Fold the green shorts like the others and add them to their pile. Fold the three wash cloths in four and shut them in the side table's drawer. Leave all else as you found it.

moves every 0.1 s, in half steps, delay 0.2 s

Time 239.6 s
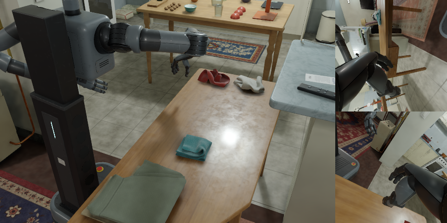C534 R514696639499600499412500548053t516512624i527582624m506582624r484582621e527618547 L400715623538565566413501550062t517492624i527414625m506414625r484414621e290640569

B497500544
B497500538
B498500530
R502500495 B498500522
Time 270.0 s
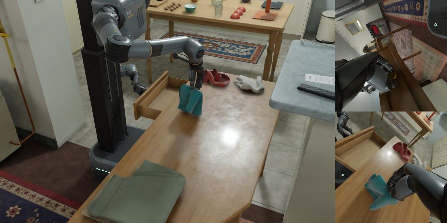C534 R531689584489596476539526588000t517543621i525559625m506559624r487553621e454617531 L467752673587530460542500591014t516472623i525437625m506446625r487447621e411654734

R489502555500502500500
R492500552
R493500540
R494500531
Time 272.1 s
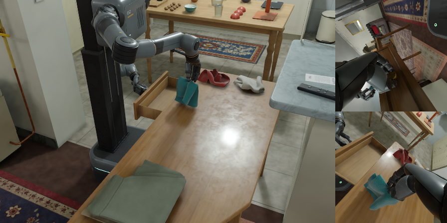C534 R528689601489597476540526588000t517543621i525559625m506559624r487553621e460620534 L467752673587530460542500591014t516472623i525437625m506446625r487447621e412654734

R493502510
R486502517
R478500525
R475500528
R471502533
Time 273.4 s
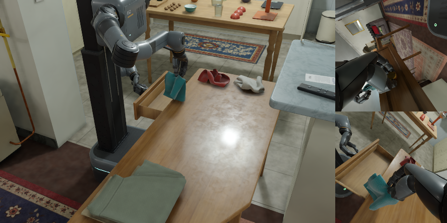C534 R511690618489597476540526588000t517543621i525559625m506559624r487553621e460624534 L467752673587530460542500591014t516472623i525437625m506446625r487447621e412654734

R465508530500502500500
R470508526
R477510521500500500500
R477510523497496499500e477574512
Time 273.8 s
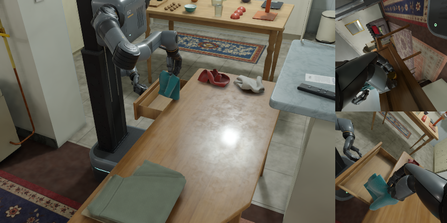C534 R504691624489597477541526587000t517543621i525559625m506559624r487553621e461626535 L467752673587530460542500591014t516472623i525437625m506446625r487447621e411654734

R479508522e442648532
R474512520e415680561
R468520521498502501500e407664582
R467524523e424614575
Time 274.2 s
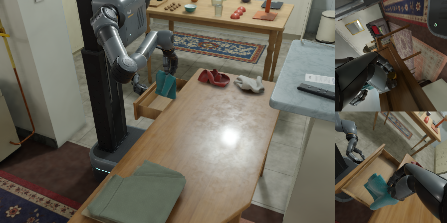C534 R500693628489596476540527588000t517543621i525559625m506559624r487553621e456643539 L467752673587530460542500591014t516472623i525437625m506446625r487447621e411654734

R471526524496500502500e452558545
R478530519
R485534511496500502500
R490540507495500502500
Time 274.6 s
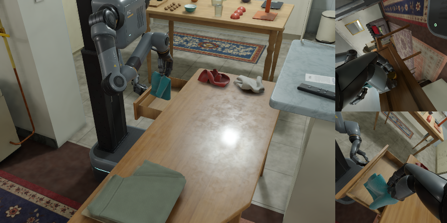C534 R492699633488596474540528587000t517543621i525559625m506559624r487553621e440669554 L467752673587530460542500591014t516472623i525437625m506446625r487447621e412654734

R492546506
R493550505496500502500
R495552504496500502500
R498552505496500502500
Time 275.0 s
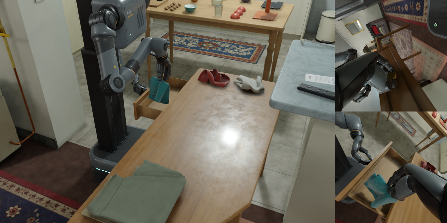C534 R490709633486595471540532586000t517543621i525559625m506559624r487553621e438670555 L467752673587530460542500591014t516472623i525437625m506446625r487447621e412654734

R500552504496500502500
R500552504496500502500
R500550504496500500500m500490496
R501548506
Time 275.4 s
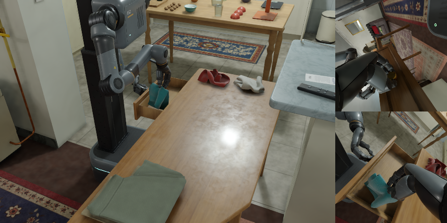C534 R490719634485594469539535585000t517543621i525559625m506559624r487553621e438671557 L467752673587530460542500591014t516472623i525437625m506446625r487447621e411654734

R504548509496500502500
R506546515t504524488
R511542519496500502500
R511540526496500502500
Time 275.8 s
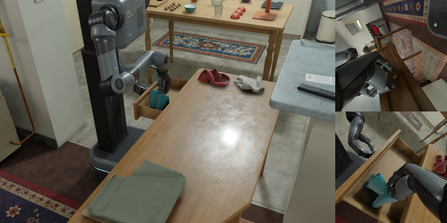C534 R490729635484593466539538584000t517543621i525559624m506559625r487553621e438673559 L467752673587530460542500591014t516472623i525437625m506446625r487447621e412654734

R514538531496500502500
R514536533
R514536531497500499500
R513534529497500499500i498480492
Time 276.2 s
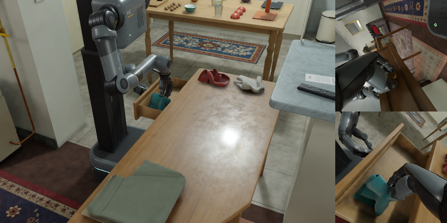C534 R493738641483591464538540583000t517543621i525559624m506559625r487553621e442677566 L467752673587530460542500591014t516472623i525437625m506446625r487447621e411654734

R512532527498500501500
R510526522t504525488
R508520518m500490496r500499500
R505512511
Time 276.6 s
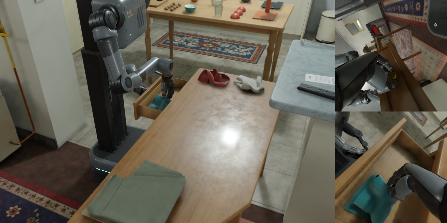C534 R496745647482591462538542582000t517542621i524558625m506559625r487553621e446679573 L467752673587530460542500591014t516472623i525437625m506446625r487447621e411654734

Rm500489495
Rt504526487i498480491
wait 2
R501500502
hold
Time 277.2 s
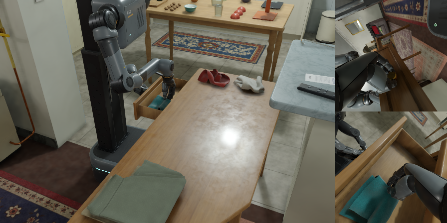C534 R496747649482591462538542582000t517543621i525559625m506559625r487552621e447680575 L467752673587530460542500591014t516472623i525437625m506446625r487447621e412654734

R501504502i498479491
R502512505
R505522511498498501500
R506530513
R505532511
R504530509
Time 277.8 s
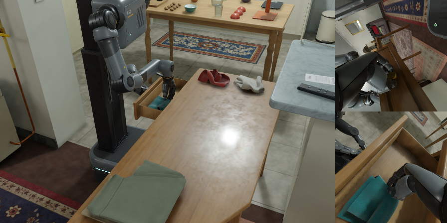C534 R497749650482591462538542582000t517542621i525558625m506559625r487552621e448680577 L467752673587530460542500591014t516472623i525437625m506446625r487447621e412654734

R502526505
R502514504
hold
hold
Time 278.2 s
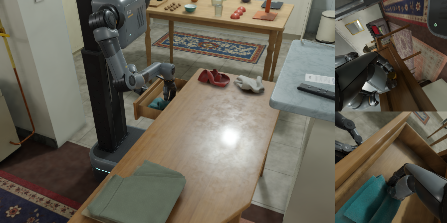C534 R498755651482590461537543582000t517542621i525558625m506559625r487552621e449681580 L467752673587530460542500591014t516472623i525437625m506446625r487447621e412654734

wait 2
R499508498
R499512498
R500500500 L500502500500500500500
hold
L500502500
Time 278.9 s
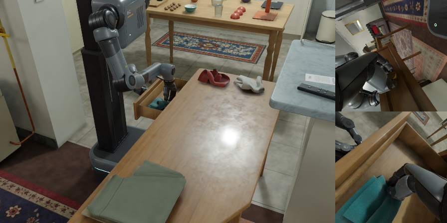C534 R498755652482591461538542582000t517542621i524558625m506559625r487552621e449681581 L467752673587530460542500591014t516472623i525437625m506446625r487447621e412654734

hold
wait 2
R498502496501502497500
R497500493503502497500t503522490i499483493m500490496r500501500
R497500493505502498500t501506497i499493497m500497498r499506500
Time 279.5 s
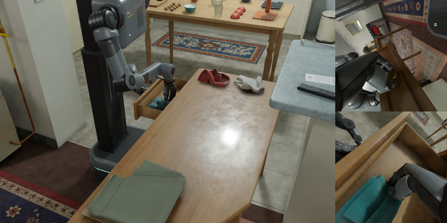C534 R498755652482591461537542582000t517542621i524558625m506559625r487552621e449681581 L467752674587530460542500591013t516471623i525437625m506445625r487447621e412654734

R498500496505500498500t500495501i500499499m500499499r499507500
R500500500507500497500t500486502i501507499m500506499r499509500
R502498504509500496500t500489503i500503500m500502500r500505500
R503498507509500496500t500485502i501509500m500507500r499508500
